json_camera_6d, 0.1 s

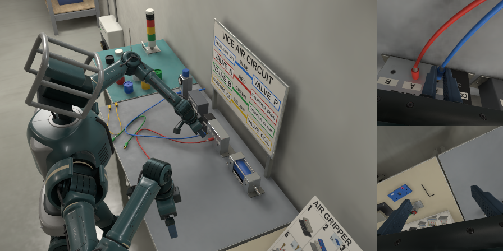R -56 273 1151, 12 73 67, -22 -64 74, 110. L 62 38 1817, 42 55 72, -40 -60 69, 13. Base. Camera 1269, 1 -76 -65
{"right": {"position": [-0.056, 0.273, 1.151], "rotation": [-0.967, 0.241, -0.085, -0.223, -0.638, 0.737], "gripper": 0.110}, "left": {"position": [0.062, 0.038, 1.817], "rotation": [-0.813, 0.581, 0.035, -0.401, -0.603, 0.690], "gripper": 0.013}, "base": [0.000, 0.000, 0.000]}

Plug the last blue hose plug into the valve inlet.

{"right": {"position": [-0.056, 0.273, 1.151], "rotation": [-0.967, 0.241, -0.085, -0.223, -0.638, 0.737], "gripper": 0.110}, "left": {"position": [0.063, 0.037, 1.817], "rotation": [-0.813, 0.581, 0.034, -0.402, -0.603, 0.690], "gripper": 0.000}, "base": [0.000, 0.000, 0.000]}
